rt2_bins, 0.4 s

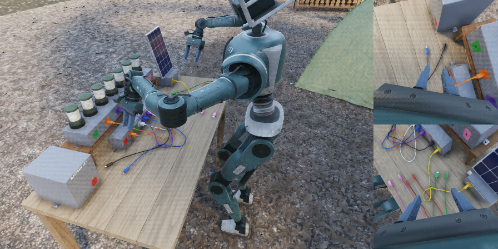R 417 -310 227, 20 43 -88, 91 -42 0, 75. L 496 360 191, 19 32 -93, 87 -49 1, 30. Base. Camera -26 1058 813, 27 -75 -61, -95 -31 -5

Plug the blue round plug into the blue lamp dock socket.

0 128 128 128 128 128 128 82 124 170 69 128 129 163 186 128 128 128
